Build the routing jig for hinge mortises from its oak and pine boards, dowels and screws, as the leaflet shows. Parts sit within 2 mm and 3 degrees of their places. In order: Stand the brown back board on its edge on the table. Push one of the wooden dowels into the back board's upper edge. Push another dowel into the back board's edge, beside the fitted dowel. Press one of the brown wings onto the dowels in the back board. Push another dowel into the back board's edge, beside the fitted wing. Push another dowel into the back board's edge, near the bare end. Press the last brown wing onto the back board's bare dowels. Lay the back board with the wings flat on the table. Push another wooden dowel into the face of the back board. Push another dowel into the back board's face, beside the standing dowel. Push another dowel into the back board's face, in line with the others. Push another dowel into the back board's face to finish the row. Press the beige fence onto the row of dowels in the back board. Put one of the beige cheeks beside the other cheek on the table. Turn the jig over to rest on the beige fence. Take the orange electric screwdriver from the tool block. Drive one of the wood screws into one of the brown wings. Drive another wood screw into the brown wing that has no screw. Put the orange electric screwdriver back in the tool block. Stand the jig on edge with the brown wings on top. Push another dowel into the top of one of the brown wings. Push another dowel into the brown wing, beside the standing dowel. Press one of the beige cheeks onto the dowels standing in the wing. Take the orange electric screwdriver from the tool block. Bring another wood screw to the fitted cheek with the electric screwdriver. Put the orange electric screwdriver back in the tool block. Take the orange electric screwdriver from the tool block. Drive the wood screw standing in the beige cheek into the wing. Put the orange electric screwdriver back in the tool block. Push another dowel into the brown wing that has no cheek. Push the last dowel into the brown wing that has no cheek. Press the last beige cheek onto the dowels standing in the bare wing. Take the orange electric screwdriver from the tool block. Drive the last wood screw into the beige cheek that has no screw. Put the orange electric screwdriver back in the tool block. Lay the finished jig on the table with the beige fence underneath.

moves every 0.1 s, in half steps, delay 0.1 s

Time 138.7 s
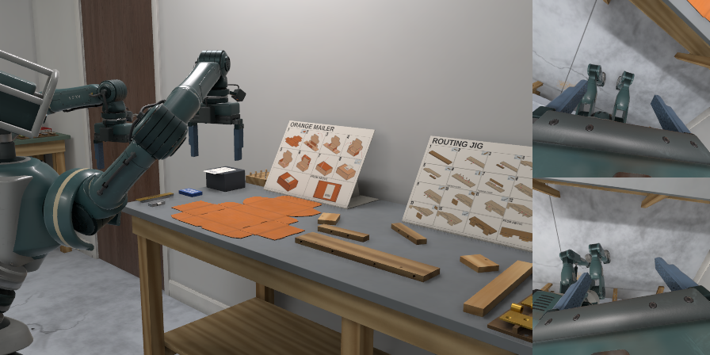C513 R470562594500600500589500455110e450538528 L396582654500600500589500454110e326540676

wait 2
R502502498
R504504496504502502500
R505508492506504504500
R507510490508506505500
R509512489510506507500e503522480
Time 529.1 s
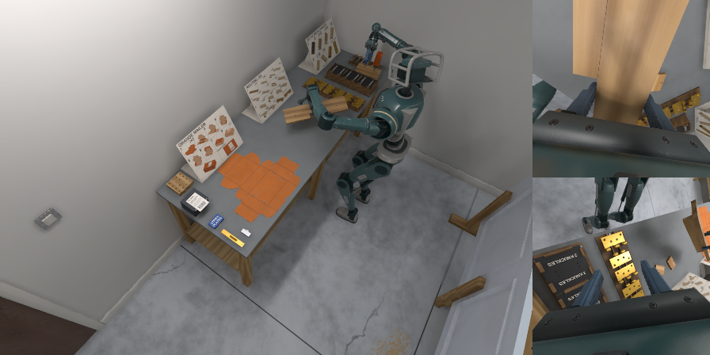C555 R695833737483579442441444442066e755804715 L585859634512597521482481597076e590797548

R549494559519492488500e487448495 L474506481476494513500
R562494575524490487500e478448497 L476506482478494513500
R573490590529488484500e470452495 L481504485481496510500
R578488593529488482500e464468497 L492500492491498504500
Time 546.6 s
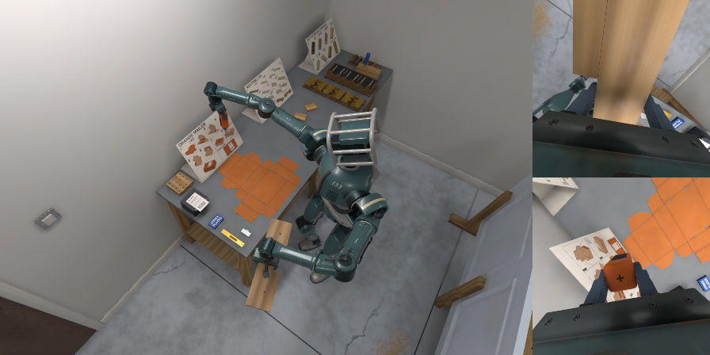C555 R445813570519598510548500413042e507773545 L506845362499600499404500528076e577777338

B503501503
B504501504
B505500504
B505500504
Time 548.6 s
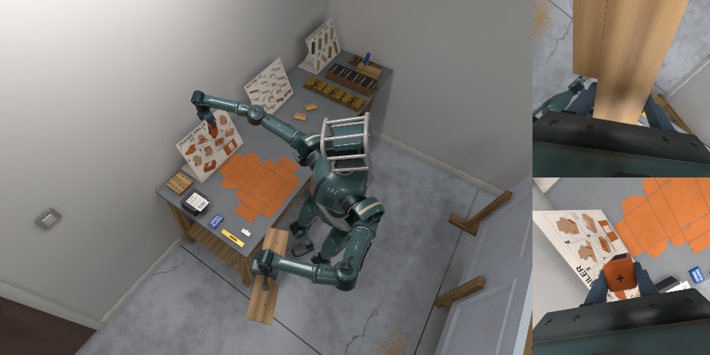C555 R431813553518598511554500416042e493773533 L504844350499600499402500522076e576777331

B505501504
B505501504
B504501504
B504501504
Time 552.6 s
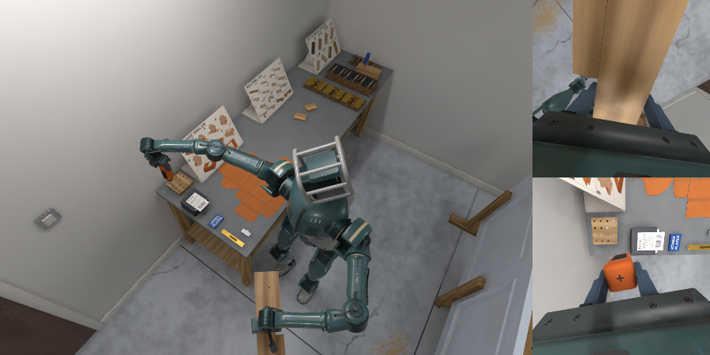C555 R377817482508599515593498463042e447775477 L505844296500600499400500495076e579777297

R489520553497442503500
R489520553498442501500
R489520553500442502500
R488520551500444502500
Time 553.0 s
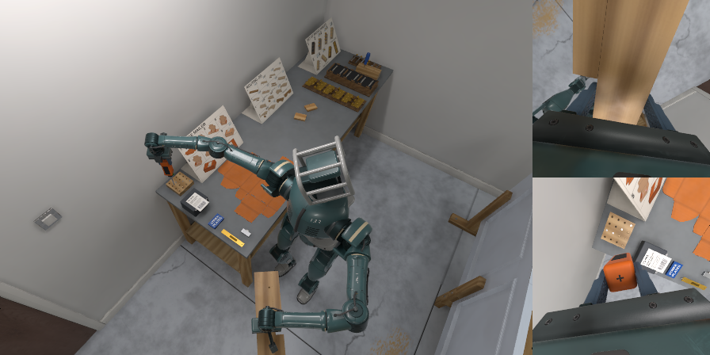C555 R374822493500599514600499504042e449778483 L505844296500600499400500495076e579777297

R490520551501442502500
R490522551503442503500
R488524549503442503500
R490532543503442503500
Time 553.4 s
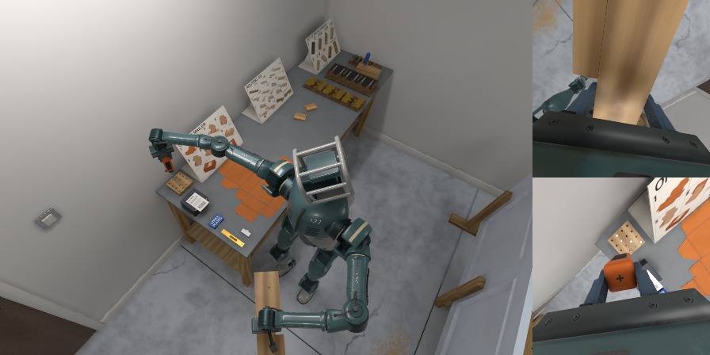C555 R372826502493599513592501540042e450781488 L505844296500600499400500495076e579777297

R491540535505444503500
R494540523505450503500
R497536514505458503500
R499534504504472501500
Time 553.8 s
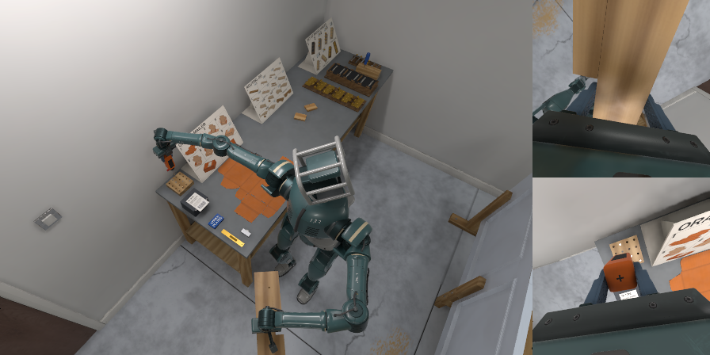C555 R369835511485598512565501576042e452786493 L505844296500600499400500495076e579777297

R500530500502486500500
R500516500500494500500
hold
hold
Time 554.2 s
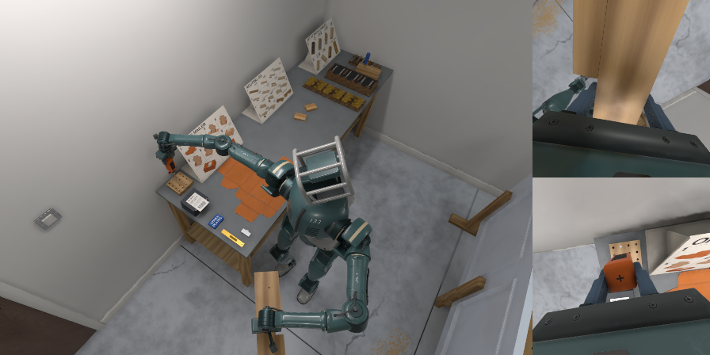C555 R369841511482598511554500584042e454788495 L505844296500600499400500495076e579777297

hold
hold
hold
R491504494
R484510490
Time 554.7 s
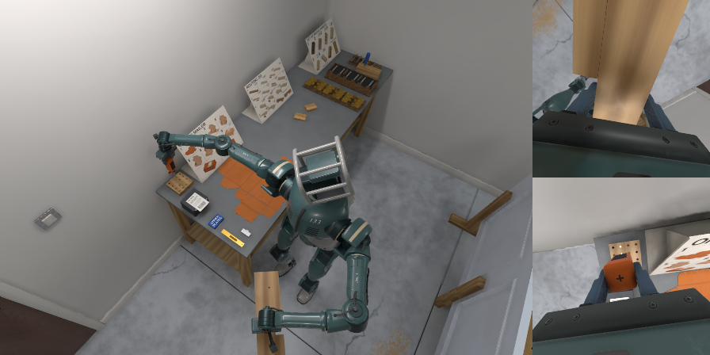C555 R369841511482598511554500584042e453788495 L505844296500600499400500495076e579777297

R486512490
R495512497
R501510502
R501508502
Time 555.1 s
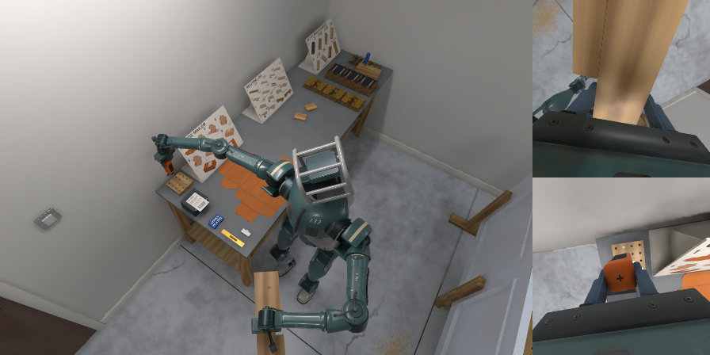C555 R367844510482598511554500584042e450789490 L505844296500600499400500495076e579777297

R502508500
R500508498
R502506500
R502506500
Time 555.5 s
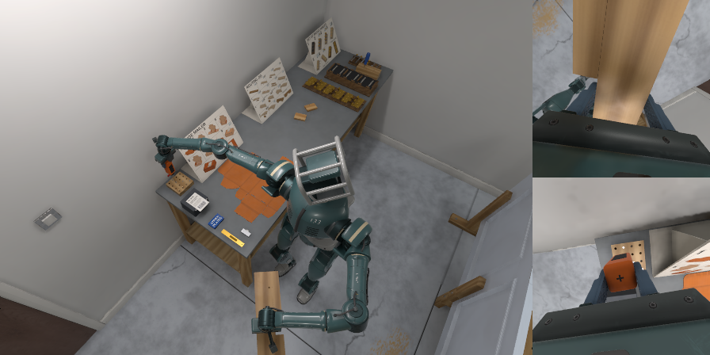C555 R367846510482598511554500584042e451789490 L505844296500600499400500495076e579777297

hold
hold
hold
hold
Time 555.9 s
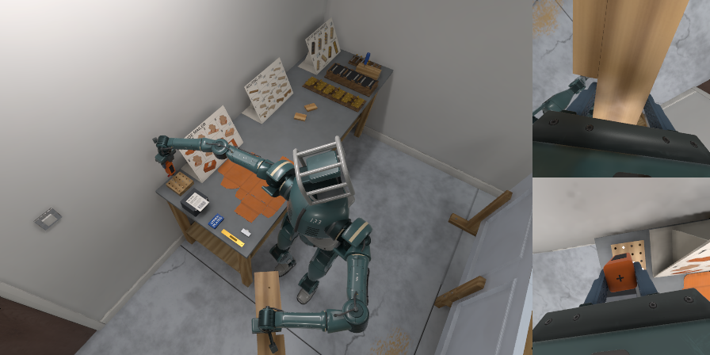C555 R367847510482598511554500584042e451790491 L505844296500600499400500495076e579777297

R501494504
R501486504
R500480502
R500482500
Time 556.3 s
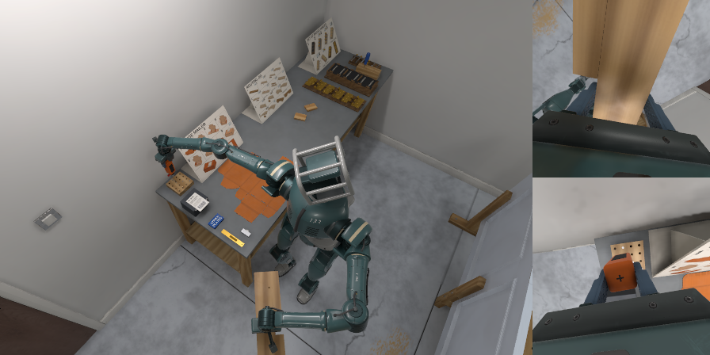C555 R367846510483598511554500584042e451789491 L505845296500600499400500495076e579777297

R500494500
R500506502
R500512500
R502510500
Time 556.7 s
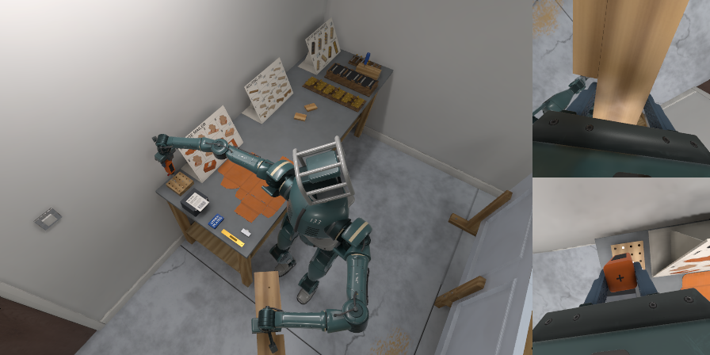C555 R367845510483598511554500584042e450789490 L505844296500600499400500495076e579777297

R500506500
R502504500
hold
hold
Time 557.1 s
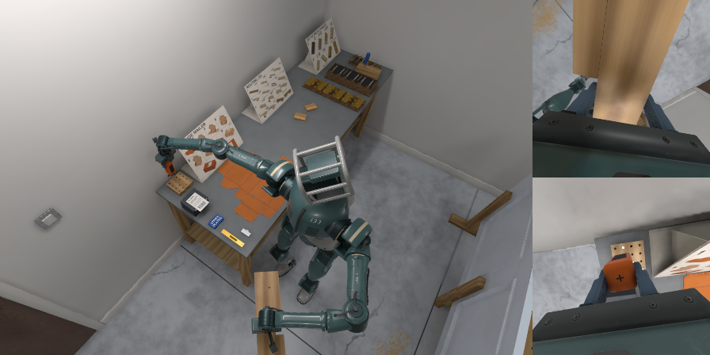C555 R367847510482598511554500584042e450790490 L505844296500600499400500495076e579777297

R500502502
hold
hold
R500474502
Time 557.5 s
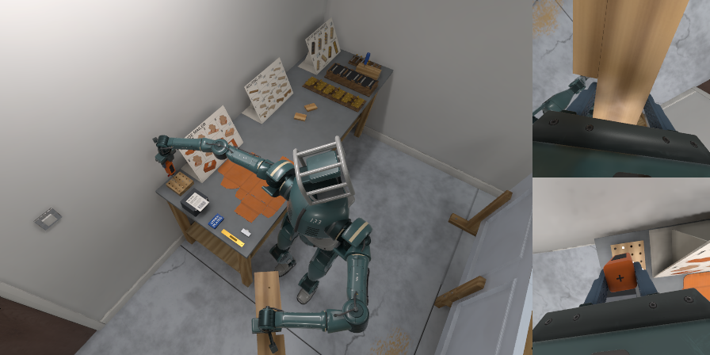C555 R367847510482598511554500584042e450790490 L505844296500600499400500495076e579777297

R502442500
R503412495500496500500
R506400485500492502500
R511406462500490502500
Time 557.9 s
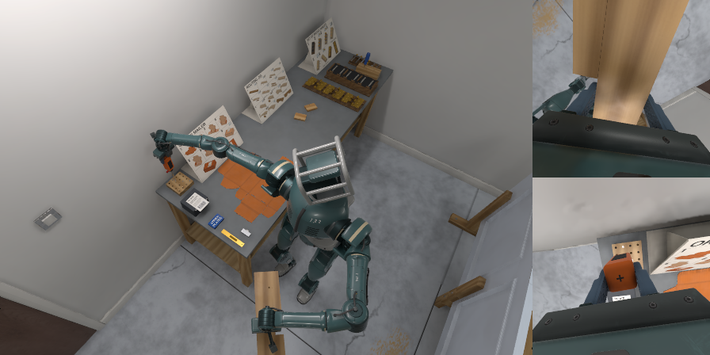C555 R367834510482598511552500585042e451786490 L505844296500600499400500495076e579777297

R520422437500488500500
R526440418500486500500
R529446406500486500500
R532450403500486500500
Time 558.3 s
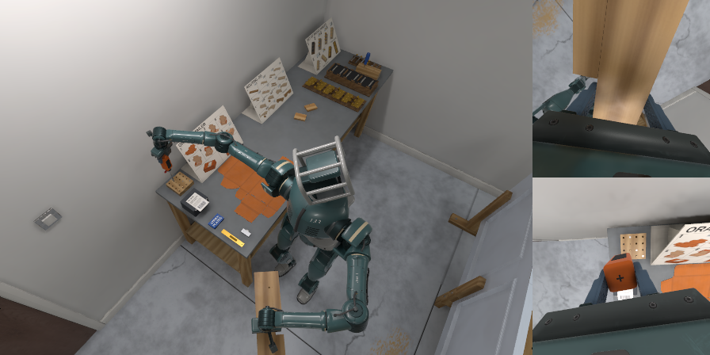C555 R372819496481598510544500590042e454783496 L505844296500600499400500495076e579777297

R532450401500484500500
R529456408498486500500
R527458414498488500500e497478489
R523466431498490500500
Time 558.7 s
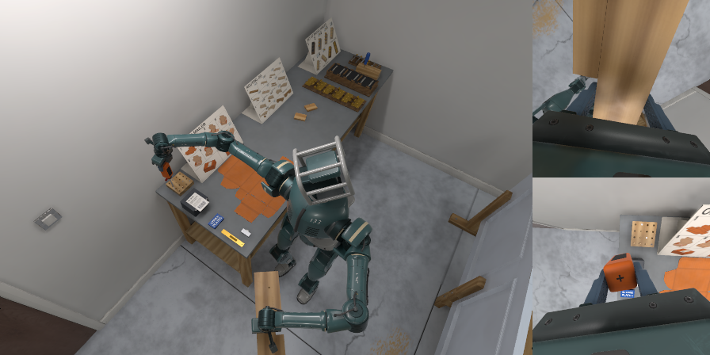C555 R378809476480598508535500594042e455782497 L505844296500600499400500495076e579777297

R517472447500492500500
R510484469500494500500
hold
hold
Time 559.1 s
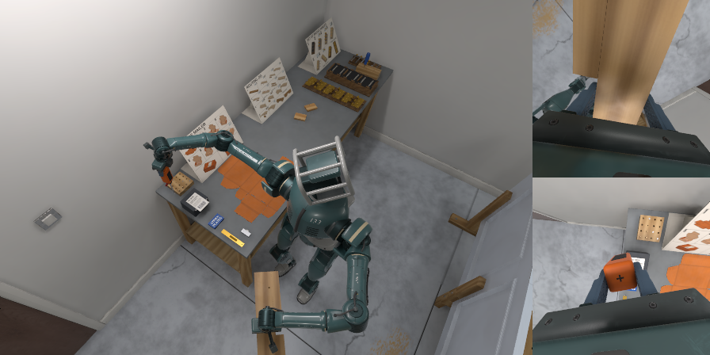C555 R381804467480598507530500595042e455778494 L505844296500600499400500495076e579777297

hold
R502498500
hold
B498500499
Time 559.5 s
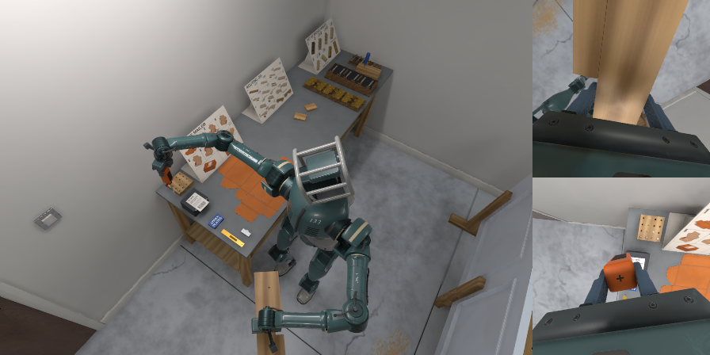C555 R381805467480598506530500595042e455778495 L505844296500600499400500495076e579777297

B493500494
B485500487
B475500480
B466499473
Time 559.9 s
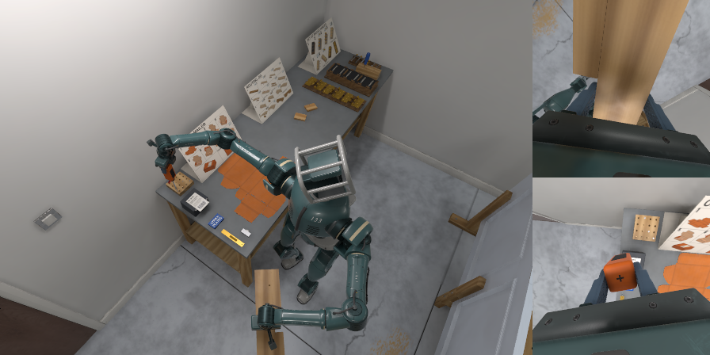C555 R385805474480598507532500595042e458778498 L504845300500600499400500497076e579777299

B459499467
B453500461
B446501456
B440501451
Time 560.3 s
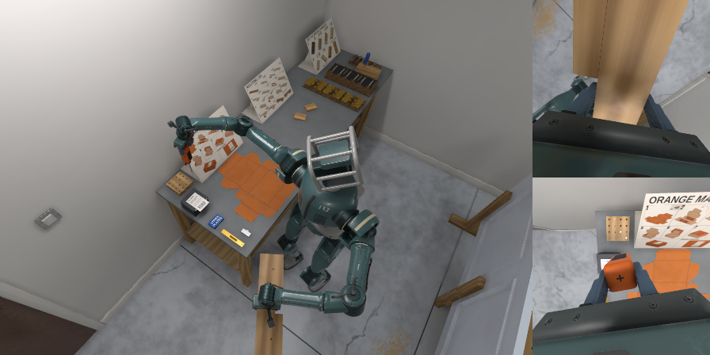C555 R401805500481598509540500591042e478779520 L505845317500600499400500506076e580777310

B436501448
B432501444
B431502443
B429502441
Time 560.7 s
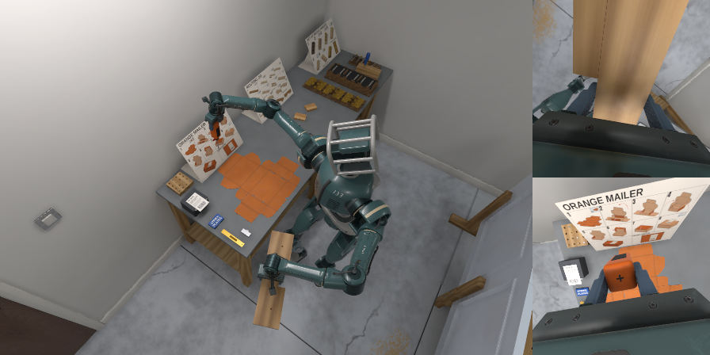C555 R441805548482598512556500583042e514779550 L512844350500600499403500523076e583777327

B427502440
B428501440
B429501442
B432501444
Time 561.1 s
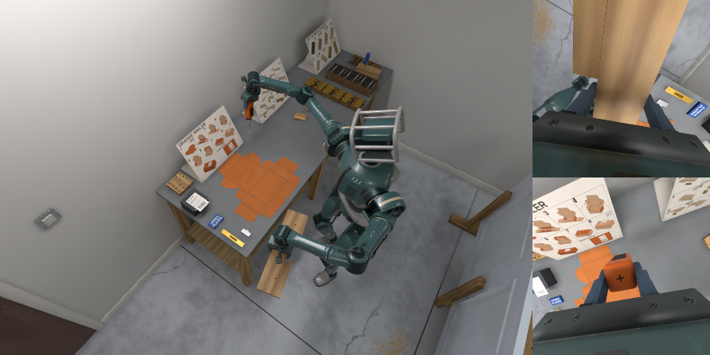C555 R482805583484598514568500574042e560779577 L521844376499600499407500537076e589777345

B437502448
B441501451
B447501457
B453500461
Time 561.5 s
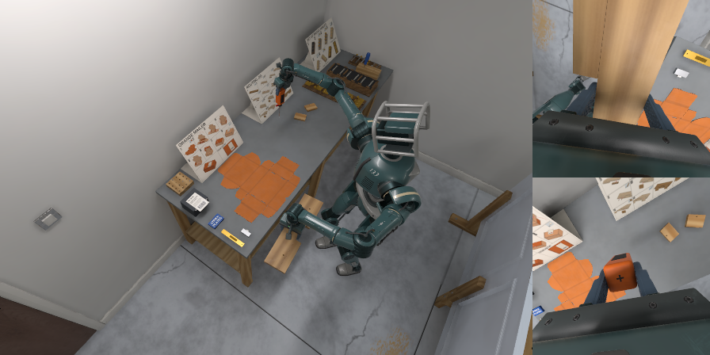C555 R534804615487598517579500561042e605779594 L537844404499600499415500553076e598777361

B461500467
B469499474
B477500481
B485500488
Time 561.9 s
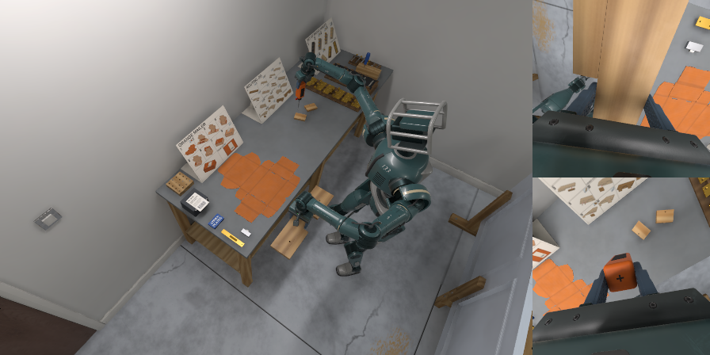C555 R563805628489598518584500554042e635779601 L547844418499600499420500560076e604777370

hold
hold
B501499500
B500498499
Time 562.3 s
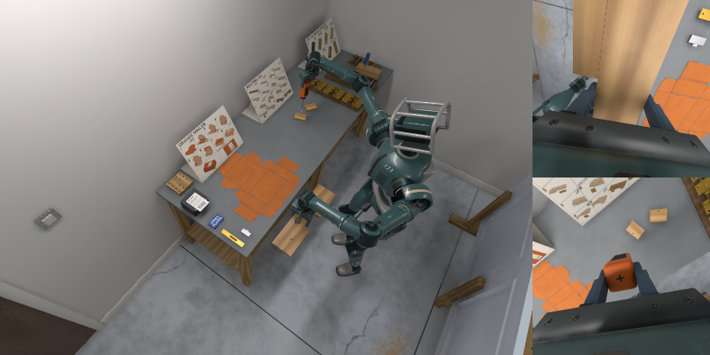C555 R567805629489598518585500552042e641779602 L549845420499600499421500561076e606777372

B499498498
B499498498
B500498497
B500497497
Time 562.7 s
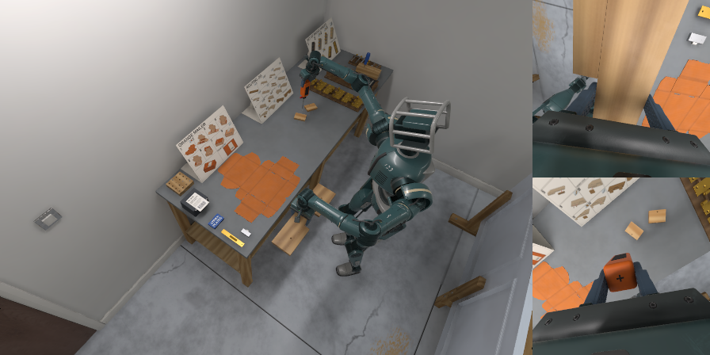C555 R568805631489598518585500552042e642779603 L549844421499600499421500562076e605777373

B500496497
B500496497
B500496497
B500496497
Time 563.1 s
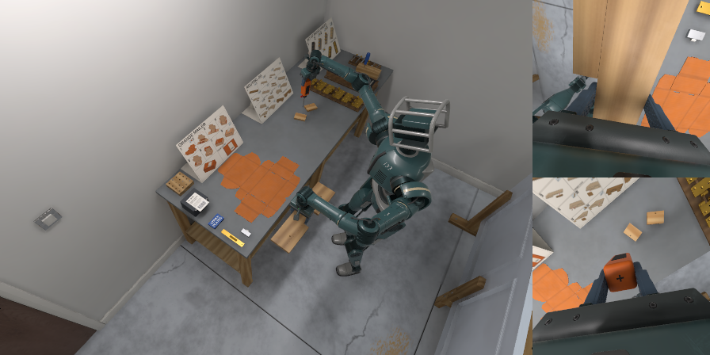C555 R569805633489598518586500551042e643779605 L548844424499600499422500562076e604777375

B500495496
B500495496
B500495495
B500495495
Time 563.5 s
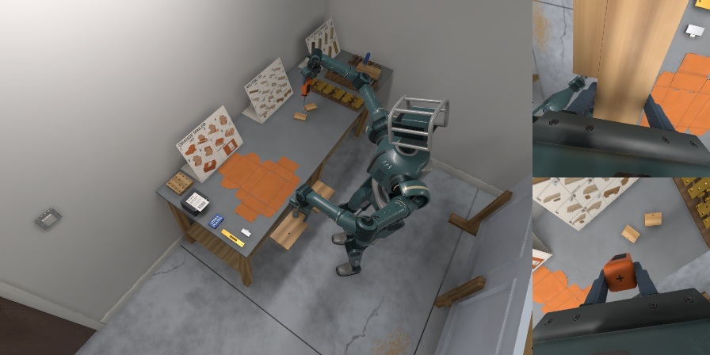C555 R571805637489598518586500550042e644778607 L548844428499600499423500563076e603777377

B500495495
B500494496
B500494496
B500494495
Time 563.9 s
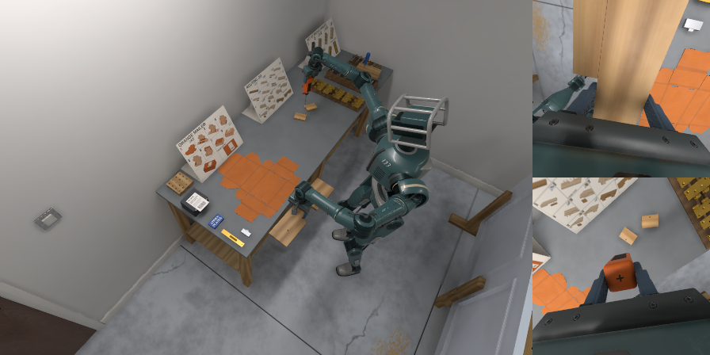C555 R573805640490598519587500549042e646779610 L547844431499600500423500564076e602777381

B500495495
B500495495
B500495496
B500495496
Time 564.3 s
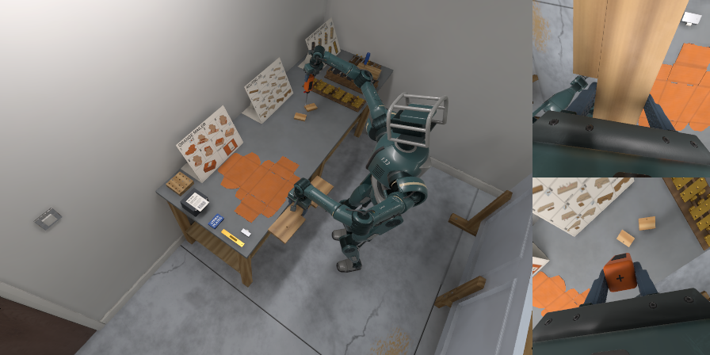C555 R575805644490598519588500548042e647779613 L546844436499600500424500566076e600777384

B500495496
B500495496
B500495496
B500496497
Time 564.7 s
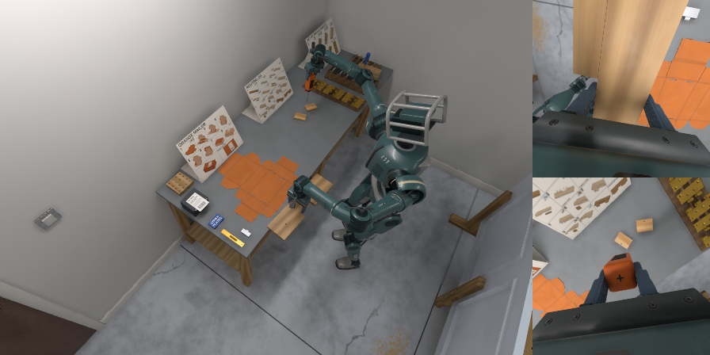C555 R577805647490598519588500547042e649779615 L546844439499600500425500566076e599777387

B500496497
B500497497
B500497497
hold
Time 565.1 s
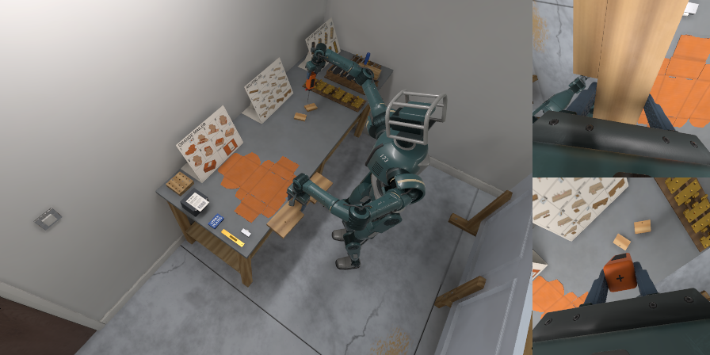C555 R579805650490598519589500546042e650779617 L545844442499600500426500567076e598777390

B500498499
B500498499
hold
hold
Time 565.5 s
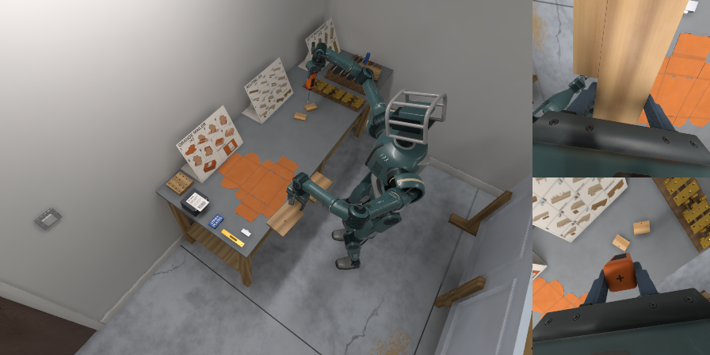C555 R579805651490598519589500546042e651779618 L545844443499600500426500567076e598777391

B500499499
B500497497
B500495495
B500492493
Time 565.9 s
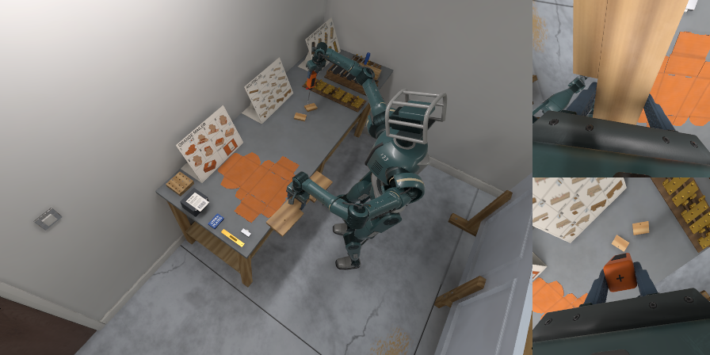C555 R580804652491598519589500545042e651778619 L545845445499600500426500568076e598777392

B500488490
B500484488
B500482485
B500479482
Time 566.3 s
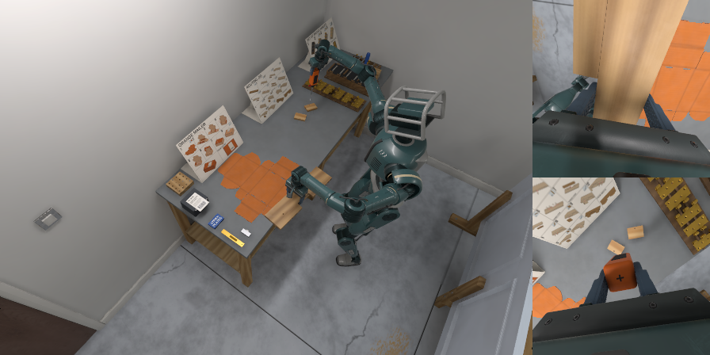C555 R586804660491598519591500542042e655778624 L544845454499600500429500570076e595777398

B500477480
B500474478
B500471476
B500469474
